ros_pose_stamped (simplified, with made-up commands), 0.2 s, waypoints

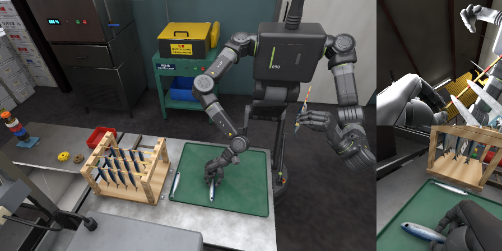R 592 -273 22, 42 3 -91, 6 -100 0, 7, tips 16 31 124, 15 62 125, 6 44 69, -10 40 61, -21 40 55. L 452 26 331, -38 -91 -18, 19 11 -98, 0, tips 15 -39 124, 21 -54 126, 4 -51 125, -13 -48 122, -27 -49 109. Base. Camera 1118 -204 876, -70 -21 -68, -23 97 -7
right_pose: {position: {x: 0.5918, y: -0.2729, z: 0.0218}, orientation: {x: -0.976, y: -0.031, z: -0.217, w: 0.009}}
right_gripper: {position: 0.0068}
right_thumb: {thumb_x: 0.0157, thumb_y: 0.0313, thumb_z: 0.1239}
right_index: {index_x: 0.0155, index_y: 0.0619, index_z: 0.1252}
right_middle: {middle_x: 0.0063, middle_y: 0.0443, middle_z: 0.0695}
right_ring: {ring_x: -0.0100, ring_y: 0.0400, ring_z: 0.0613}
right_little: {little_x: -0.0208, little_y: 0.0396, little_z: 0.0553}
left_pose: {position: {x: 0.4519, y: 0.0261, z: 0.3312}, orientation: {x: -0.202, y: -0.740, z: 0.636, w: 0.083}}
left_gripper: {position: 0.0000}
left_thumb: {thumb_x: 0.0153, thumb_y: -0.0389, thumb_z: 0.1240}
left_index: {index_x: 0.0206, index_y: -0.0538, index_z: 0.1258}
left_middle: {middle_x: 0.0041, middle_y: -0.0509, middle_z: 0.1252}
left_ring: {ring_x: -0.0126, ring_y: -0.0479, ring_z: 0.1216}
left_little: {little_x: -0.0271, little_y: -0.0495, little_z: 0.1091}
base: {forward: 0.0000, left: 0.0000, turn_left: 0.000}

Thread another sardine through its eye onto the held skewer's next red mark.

right_pose: {position: {x: 0.5844, y: -0.2642, z: 0.0403}, orientation: {x: -0.977, y: -0.043, z: -0.205, w: 0.038}}
right_gripper: {position: 0.0000}
right_thumb: {thumb_x: 0.0160, thumb_y: 0.0395, thumb_z: 0.1216}
right_index: {index_x: 0.0169, index_y: 0.0525, index_z: 0.1220}
right_middle: {middle_x: 0.0063, middle_y: 0.0443, middle_z: 0.0665}
right_ring: {ring_x: -0.0101, ring_y: 0.0400, ring_z: 0.0591}
right_little: {little_x: -0.0209, little_y: 0.0395, little_z: 0.0539}
left_pose: {position: {x: 0.4518, y: 0.0262, z: 0.3312}, orientation: {x: -0.202, y: -0.740, z: 0.636, w: 0.083}}
left_gripper: {position: 0.0002}
left_thumb: {thumb_x: 0.0153, thumb_y: -0.0547, thumb_z: 0.1180}
left_index: {index_x: 0.0201, index_y: -0.0456, index_z: 0.1227}
left_middle: {middle_x: 0.0040, middle_y: -0.0460, middle_z: 0.1226}
left_ring: {ring_x: -0.0121, ring_y: -0.0457, ring_z: 0.1206}
left_little: {little_x: -0.0271, little_y: -0.0494, little_z: 0.1091}
